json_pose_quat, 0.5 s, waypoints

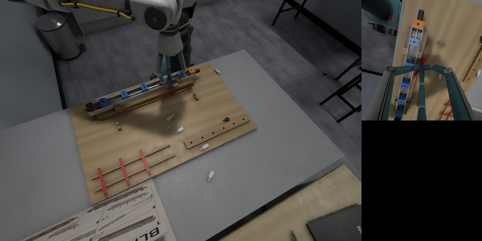R 433 -245 98, 1 0 -100, 97 -24 1, 0, tips 0 -9 199, 4 3 199, -4 3 199. Base. Camera 850 -419 607, -43 23 -87, 43 90 3
{"arm": {"position": [0.433, -0.245, 0.098], "rotation": [0.003, 0.788, 0.616, 0.003], "gripper": 0.000, "thumb": [0.000, -0.009, 0.199], "index": [0.004, 0.003, 0.199], "middle": [-0.004, 0.003, 0.199]}, "base": [0.000, 0.000, 0.000]}

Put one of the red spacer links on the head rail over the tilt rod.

{"arm": {"position": [0.388, -0.221, 0.092], "rotation": [0.000, 0.698, 0.716, -0.002], "thumb": [0.000, 0.000, 0.196], "index": [-0.007, -0.004, 0.194], "middle": [0.008, -0.004, 0.193]}}
